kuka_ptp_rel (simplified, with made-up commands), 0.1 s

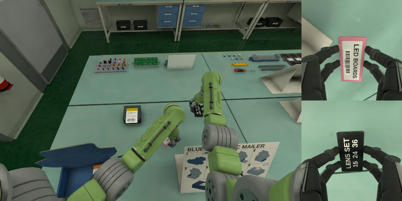R joints 12 14 53 31 41 -120 -59, 592 -304 961, 0 0 -100, 4 100 0, 44, tips 18 -31 146, 18 29 146, -18 30 146, -18 -30 146. L joints -43 -14 73 43 44 -126 -50, 398 -95 956, 0 0 -100, 73 68 0, 49, tips 18 33 146, 18 -32 146, -18 -32 146, -18 33 146. Torso joints 820. Base. Head 0 52. Camera 112 -3 1660, 62 0 -79, 0 -100 0

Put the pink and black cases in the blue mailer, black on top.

R: PTP_REL {A1 -0.16, A2 -0.52, A3 0.54, A4 0.24, A5 0.08, A6 -0.27, A7 0.30}
R: GRIP(29.6)
L: PTP_REL {A1 0.05, A2 -0.61, A3 0.35, A4 0.41, A5 0.07, A6 -0.08, A7 0.00}
L: GRIP(34.2)
SET_base({forward -8.7, left 8.1, turn_left 0.41})
